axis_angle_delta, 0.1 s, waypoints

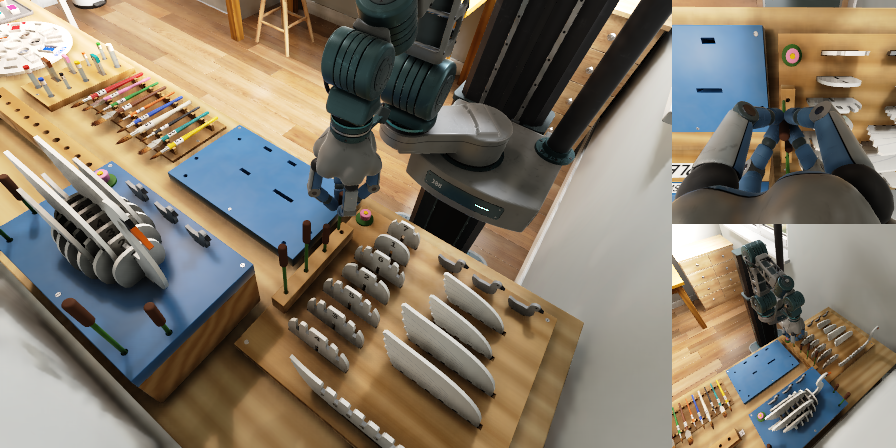R 426 -109 984, 0 0 -100, 71 71 0, 8, tips 0 -13 156, 13 0 156, 0 14 156, -13 0 156. Base. Camera 802 109 1491, -52 -31 -80, -59 81 7

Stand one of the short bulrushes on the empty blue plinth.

position: 0.7 -9.4 0.0; rotation: -0.19 0.14 0.97 0.9; gripper: 0.0; thumb: 0.0 0.8 -0.4; index: -1.3 0.0 -0.7; middle: 0.0 -1.3 -0.7; ring: 1.2 0.0 -0.7
base: 0.0 0.0 0.0
